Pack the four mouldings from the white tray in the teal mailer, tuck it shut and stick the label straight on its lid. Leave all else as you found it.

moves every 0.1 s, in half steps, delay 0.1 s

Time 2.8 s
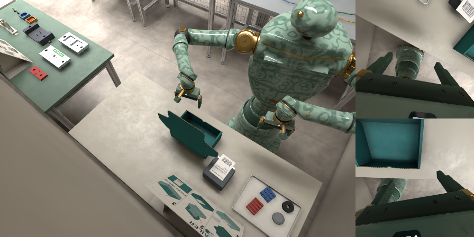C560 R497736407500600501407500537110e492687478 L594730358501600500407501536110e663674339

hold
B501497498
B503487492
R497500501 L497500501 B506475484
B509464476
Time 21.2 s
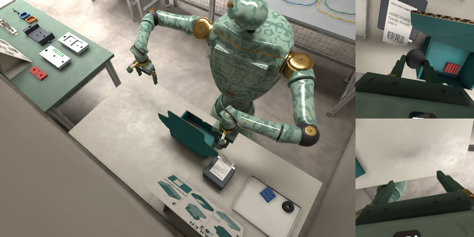C560 R439736452500600501418500557110e450687522 L534747354491598485417501556045e608693340

L410500565499502504500
L408504564497504503500
L409508562497504503500
L410516558497504503500
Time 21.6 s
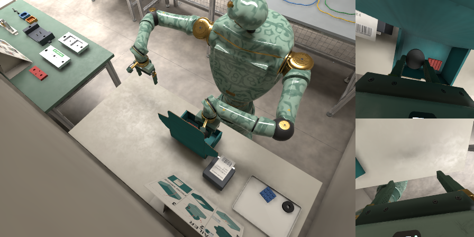C560 R439736452500600501418500557110e450687522 L515747368489598484418501558045e586692346

L419538544497504503500
L434564525497504503500e451556548
L456588504499504504500
L477598486
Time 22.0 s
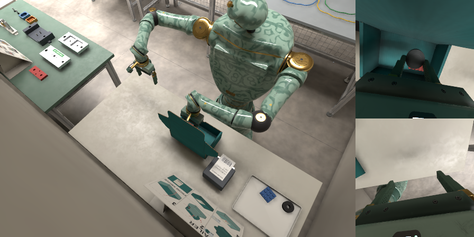C560 R438736452500600501418500557110e450687522 L497755377488598482420501559045e570698357

L490592483
L495574488500500502513
L499542496
L503514497500500502500
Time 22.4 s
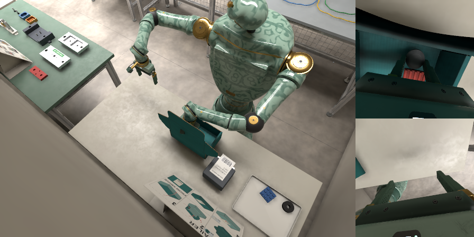C560 R439736452500600501418500557110e450687522 L494774375487598482420501560045e568710363

L503502497
hold
hold
hold
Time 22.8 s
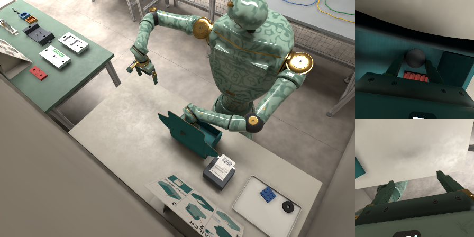C560 R438736452500600501418500557110e450687522 L494776375487597482420500560058e569711363

L506454508
L513410514
L519392515
L527400509
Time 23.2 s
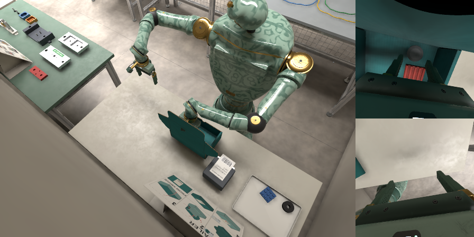C560 R438736452500600501418500557110e450687522 L495764376486597482420500560058e569706360

L549422485
L572448460503500497503
L586466445
L589478439
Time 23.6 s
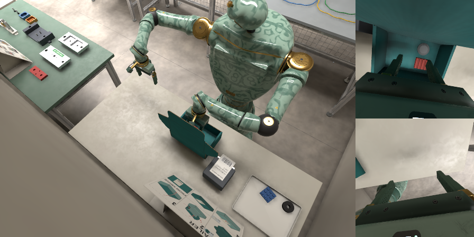C560 R439736452500600501418500557110e450686522 L509749370486598483420499560061e581694349

L589488437501500496500
L590494435503500497500
L588498433503500497500
L589504431503500497504
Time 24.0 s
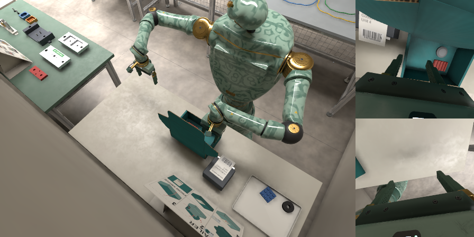C560 R438736452500600501418500557110e450686522 L525747359487598484420499560061e597693342

L587508431e599512489
L587510431501500496500e598514495
L586510433501500496500
L584512432
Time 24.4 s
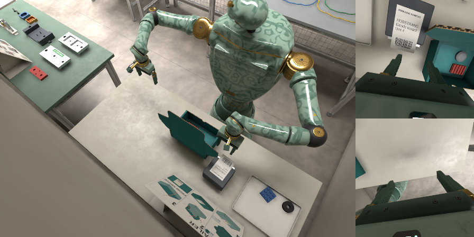C560 R439736452500600501418500557110e450686522 L544749344489598486420500561065e618695339

L583512430500500498500
L583514430500500498503
L583514430500498498500
L583514432
